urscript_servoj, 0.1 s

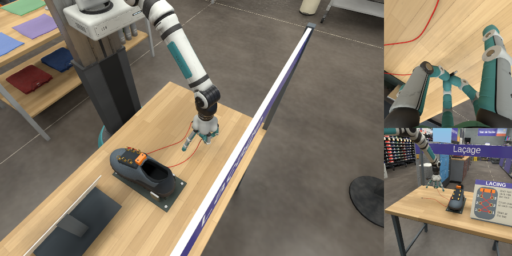R joints 4 73 62 0 45 -7, 724 -44 80, 0 0 -100, 100 5 0, 1, tips 0 -8 134, 98 -32 141, 7 7 134, -6 5 135, -98 -32 140. Torso joints 859. Base. Camera 1028 -482 849, -39 46 -80, 76 65 0
servoj([0.0701, 1.2749, 1.0804, 0.0076, 0.7841, -0.1283])
rq_move(254)
set_thumb([0.000, -0.008, 0.134])
set_index([0.098, -0.032, 0.141])
set_middle([0.007, 0.007, 0.134])
set_ring([-0.006, 0.005, 0.135])
set_little([-0.098, -0.032, 0.140])
set_torso([0.859])
set_base([0.000, 0.000, 0.0000])

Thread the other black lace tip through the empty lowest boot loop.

servoj([0.1162, 1.1612, 1.2202, 0.0573, 0.7829, -0.0637])
rq_move(255)
set_thumb([0.000, -0.003, 0.130])
set_middle([0.003, 0.003, 0.131])
set_ring([-0.002, 0.002, 0.131])
set_little([-0.098, -0.032, 0.141])
set_base([0.000, 0.000, -0.0001])
